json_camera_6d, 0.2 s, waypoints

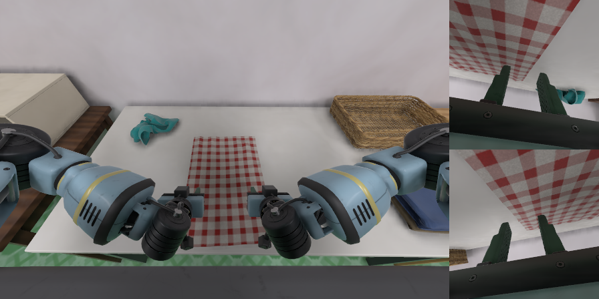R 116 133 509, 0 -9 100, -100 0 0, 40. L -111 135 508, -1 -10 100, -100 0 -1, 40. Base. Head 0 50. Camera 542, 0 -64 -77
{"right": {"position": [0.116, 0.133, 0.509], "rotation": [0.001, 0.995, 0.095, -1.000, 0.000, 0.002], "gripper": 0.040}, "left": {"position": [-0.111, 0.135, 0.508], "rotation": [0.000, 0.995, 0.098, -1.000, 0.000, -0.008], "gripper": 0.040}, "base": [0.000, 0.000, 0.000], "head": [-0.002, 0.872]}

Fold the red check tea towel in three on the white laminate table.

{"right": {"position": [0.116, 0.134, 0.508], "rotation": [0.001, 0.996, 0.094, -1.000, 0.001, 0.003], "gripper": 0.040}, "left": {"position": [-0.111, 0.135, 0.507], "rotation": [0.000, 0.995, 0.099, -1.000, 0.001, -0.008], "gripper": 0.040}, "base": [-0.057, 0.000, 0.000], "head": [-0.002, 0.872]}
